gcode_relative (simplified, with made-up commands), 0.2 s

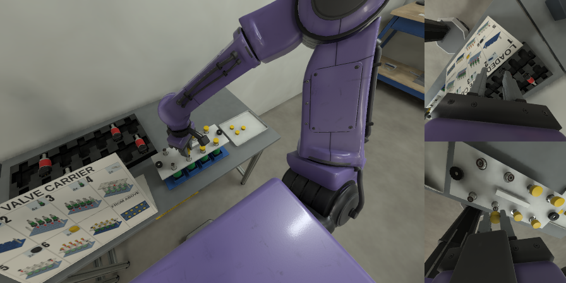R 402 -113 186, 0 0 -100, 57 -82 0, 23. L 461 421 330, 0 0 -100, 83 56 0, 36. Base. Head -33 56. Camera 109 -38 668, 47 -30 -83, -54 -84 0

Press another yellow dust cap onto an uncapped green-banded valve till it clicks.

T1 G91 G1 X0.4 Y0.6 Z-17.5 A0.0 B0.0 C0.0 S0.0
